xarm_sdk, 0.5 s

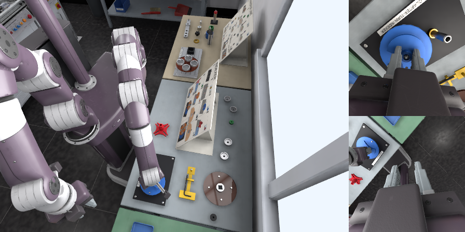R 228 -404 1125, 1 0 -100, -45 -89 0, 33. L 314 -210 860, -17 11 -98, 57 82 -1, 23. Base. Camera 520 -375 1737, -23 50 -84, 93 38 -3
right.set_servo_cartesian([228.5, -404.3, 1124.8, -179.9, -0.5, -26.7])
right.set_gripper_position(295)
left.set_servo_cartesian([313.9, -210.3, 859.6, -179.5, -11.8, 145.0])
left.set_gripper_position(211)
base.move(0.0, 0.0, 0.0)

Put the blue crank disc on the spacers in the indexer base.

right.set_servo_cartesian([228.8, -404.4, 1125.0, -179.9, -0.5, -26.7])
left.set_servo_cartesian([315.0, -208.4, 851.7, -179.9, -11.9, 145.0])
left.set_gripper_position(2)
